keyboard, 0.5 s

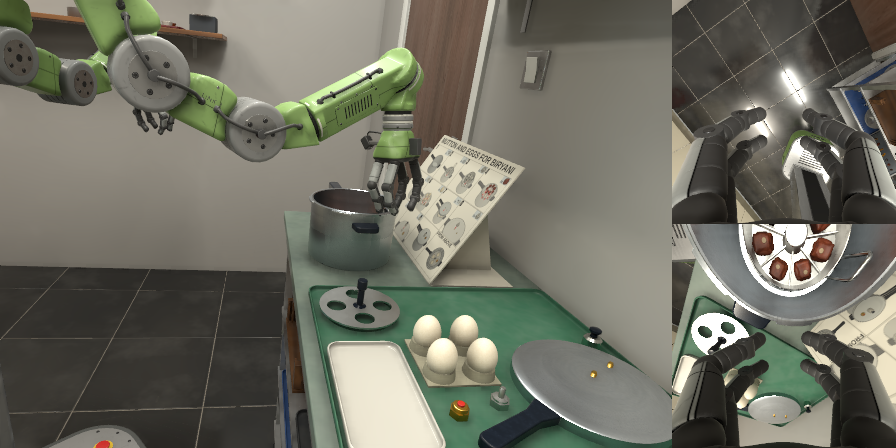R 146 246 855, 11 99 -10, 70 -1 71, 39, tips 18 -27 146, 18 28 147, -18 27 146, -18 -27 147. L -518 216 1345, 8 98 19, 91 0 -41, 40, tips 18 28 147, 18 -28 146, -18 -28 146, -18 28 146. Base. Camera 409, 3 33 94, 99 -10 0

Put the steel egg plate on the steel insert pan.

R> a38 f40 s118 i5 e18 j3 x6 thumb 0 1 0 index 0 -1 0 middle 0 -1 0 ring 0 1 0
